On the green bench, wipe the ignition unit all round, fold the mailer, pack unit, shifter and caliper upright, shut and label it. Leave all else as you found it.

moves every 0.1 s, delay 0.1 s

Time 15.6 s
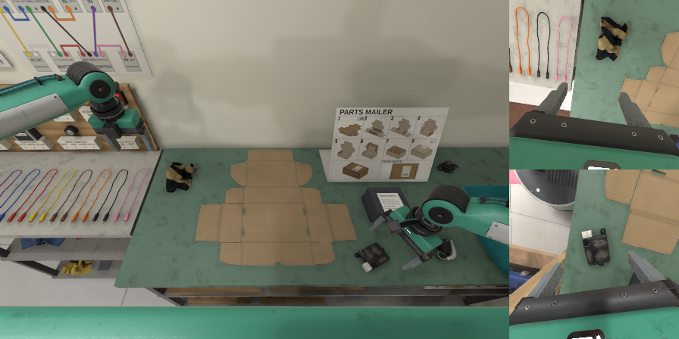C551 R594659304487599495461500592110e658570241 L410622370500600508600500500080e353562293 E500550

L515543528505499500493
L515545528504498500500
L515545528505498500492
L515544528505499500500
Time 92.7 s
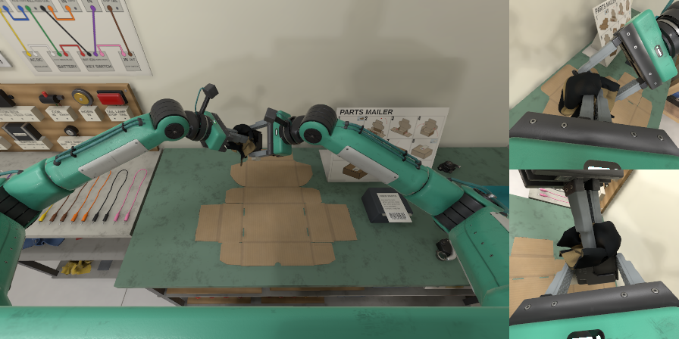C551 R496614368430560539501446584072e613607301 L492610363572558537545501411003e372598302 E500550

L503504498
L503493515
L503487524
L500486521
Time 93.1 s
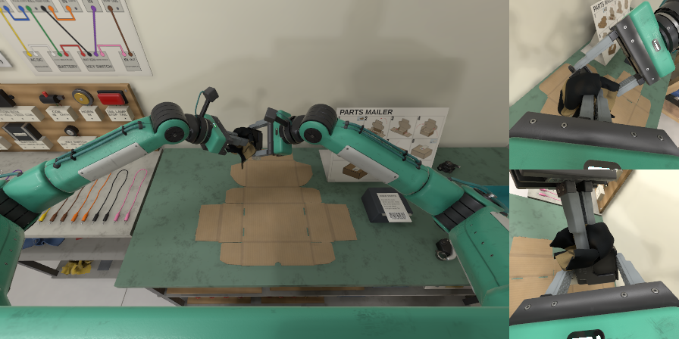C551 R496613368430559540502446584072e612607301 L492608367572559536545500411003e373597304 E500550

L493485508
L485483495
L475477486
L468471482
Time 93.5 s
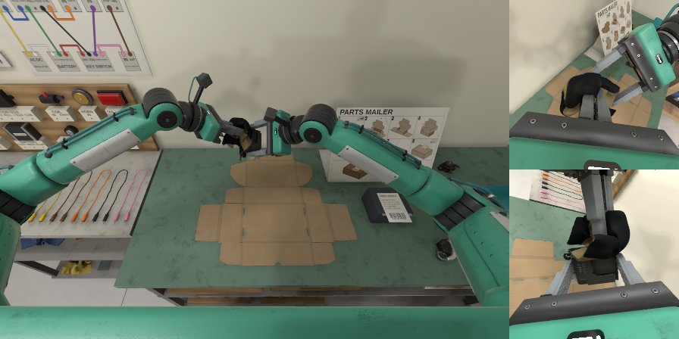C551 R495613367429558539502446584072e612607301 L486601367572559537545500411003e369593302 E500550

L464469480
L468473482
L482484489
hold
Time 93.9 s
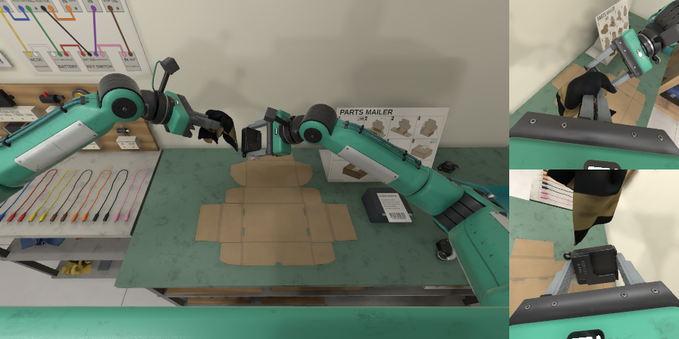C551 R496613367429559539502446584072e613608302 L474591361572559537545500411003e360587294 E500550

L502499499
hold
hold
L500498498
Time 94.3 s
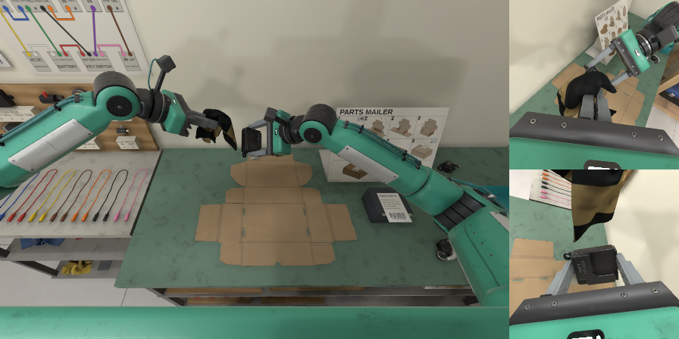C551 R496613367429559539502446584072e612608301 L474591361572559536545500411003e359587294 E500550

hold
hold
hold
hold
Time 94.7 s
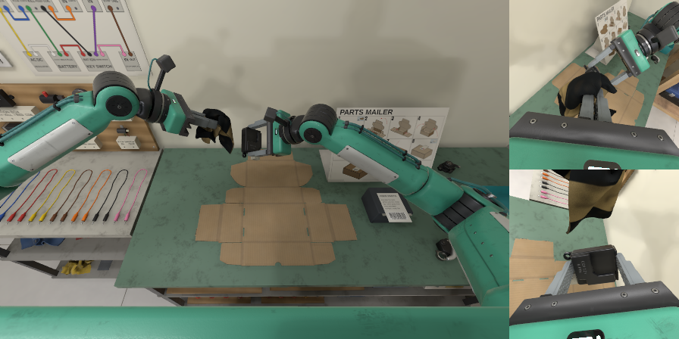C551 R496613367429559539502446584072e612608301 L474590361572559537545500411003e359586294 E500550

hold
hold
hold
hold
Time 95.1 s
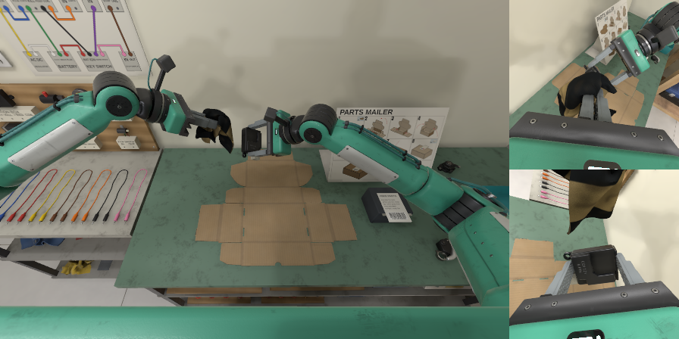C551 R496613367429559539502446584072e612608301 L474590361572559537545500411003e359586294 E500550

hold
hold
hold
hold
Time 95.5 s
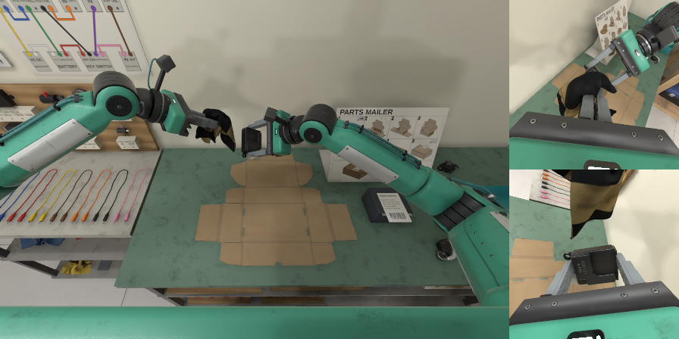C551 R496613367429559539502446584072e612608301 L474590361572559537545500411003e359586294 E500550

hold
hold
R519508488499499495500 L485516507492492504500
R538517477497497490500 L469533515484484508500
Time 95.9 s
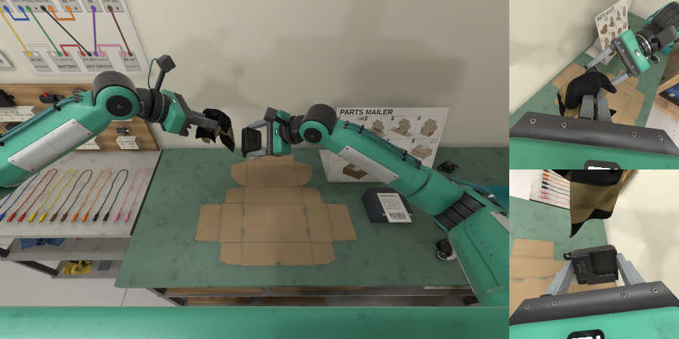C551 R498614366431561538500446584072e615607300 L471593362569562537549497413003e359586294 E500550

R547521472496497489500 L462539518481480509500
R547521471496497489500 L461539517482480509500
R547522472495496489500 L461540517481480510500
R547522472495496488500 L461539517481480510500
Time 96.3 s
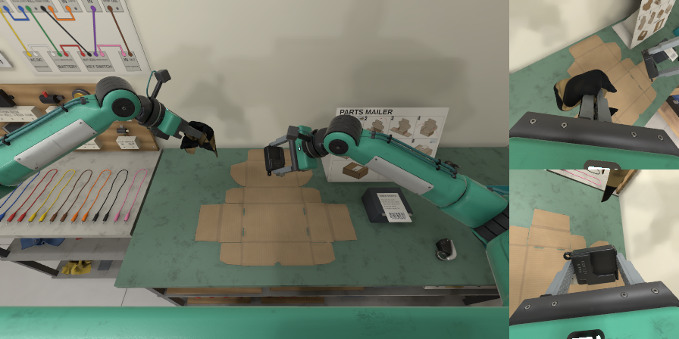C551 R518624354440573531488453587072e629602289 L455610371549580534573484433003e358586293 E500550

R546522472496496488500 L461538518484478510500
R546521472496497488500 L461538518487477511500
R547521472495497489500 L461538516488476511500e508501510
R547521472495497489500 L461537516489476512500e509501511
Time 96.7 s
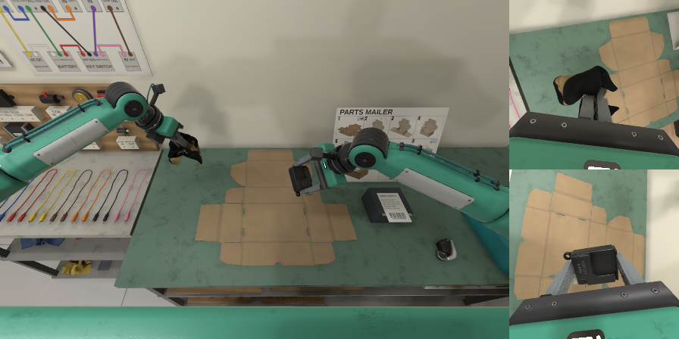C551 R537633343452584524476461589072e641596277 L438627379526592528592485465003e361586296 E500550

R547521471496496488500 L462537516490476512500e512503513
R546520472496496488500 L465538515491477511500
R547520472495497488500 L472539511492481509500
R547521473495497489500 L480540507495487506500
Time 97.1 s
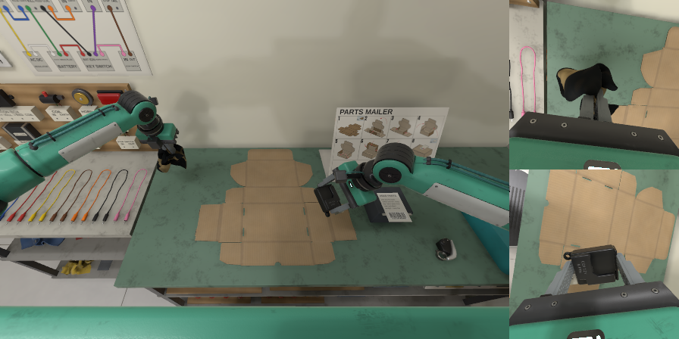C551 R557642331466593515466472590072e649588265 L423643386503598519600497498003e366589301 E500550

R546520472496497489500 L488540504498493504500
R546520472496497488500 L494541501
R546519472496497488500 L498541500
R546520473496497488500 L500543499
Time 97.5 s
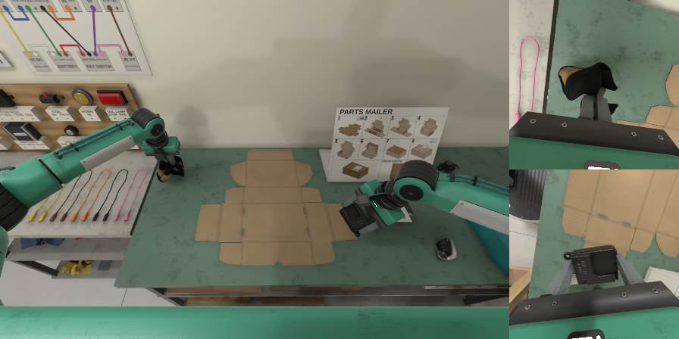C551 R576651319481598508458484590072e655580253 L420661388499598517600501504003e369596301 E500550

R546519474496497488500 L500543499e511516501
R544520474496497489500 L500541499500500500515e511514502
R537523478496497491500 L500531499
R528528483497497492500 L500520499501500500540
